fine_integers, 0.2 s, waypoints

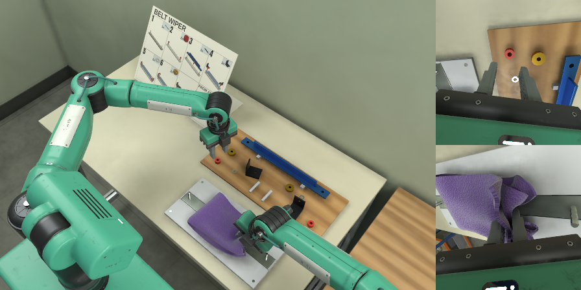R 446 -63 40, -1 42 -91, 1 -91 -42, 12. L 614 180 70, 0 1 -100, 97 -26 0, 36. Base. Camera 20 -370 1131, 45 42 -79, 67 -74 -1
44579,-6274,4024,-27044,-218,36,1193,61400,17997,6958,-24889,-19069,-68,3587,0,0,0

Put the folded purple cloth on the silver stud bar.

44573,-6908,3754,-27045,-217,50,3393,61658,18417,4768,-24892,-19069,-67,3587,-7,-16,-1
